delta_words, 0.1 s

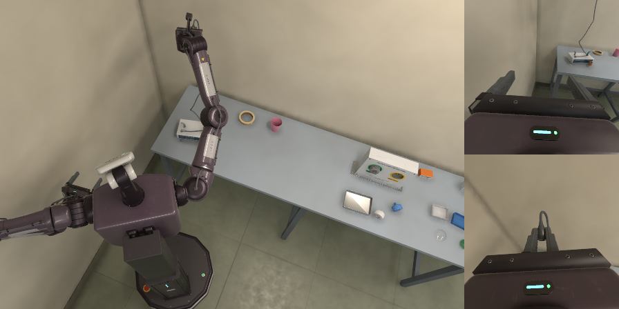R -137 1050 1226, 7 45 89, 100 0 -8, 15. L -637 1484 670, 24 26 94, 97 1 -26, 110. Base. Camera 1735, 4 88 48, 100 -4 0

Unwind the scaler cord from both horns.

R right 56 up 5 near 6 tipnear 1 cw 6 close 15 L right 0 B500500500
